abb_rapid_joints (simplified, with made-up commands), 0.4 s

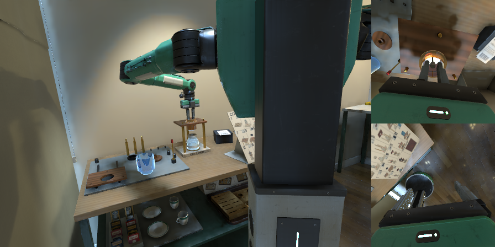R joints 122 69 -107 116 -74 97 -134, 480 -368 472, 0 0 -100, 0 -100 0, 110. L joints 83 55 -98 97 84 -77 74, 595 334 220, 0 -1 -100, 52 -85 1, 21. Torso joints 748. Base. Camera -578 164 461, 96 17 -22, 16 -98 -7
T_ROB_R: MoveAbsJ [122.4,69.5,-106.9,116.0,-74.1,97.3,-134.1], v10, fine, tool0;
T_ROB_R: g_MoveTo 110.0;
T_ROB_L: MoveAbsJ [82.8,54.9,-97.7,96.9,84.3,-76.6,74.2], v10, fine, tool0;
T_ROB_L: g_MoveTo 20.5;
Set_torso [748.5];
Set_base [0.0,0.0,0.0];

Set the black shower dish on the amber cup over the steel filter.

T_ROB_R: MoveAbsJ [122.4,69.4,-106.9,116.1,-74.1,97.3,-134.0], v10, fine, tool0;
T_ROB_L: MoveAbsJ [85.8,58.2,-95.4,99.1,86.5,-81.1,72.6], v150, fine, tool0;
T_ROB_L: g_MoveTo 56.4;
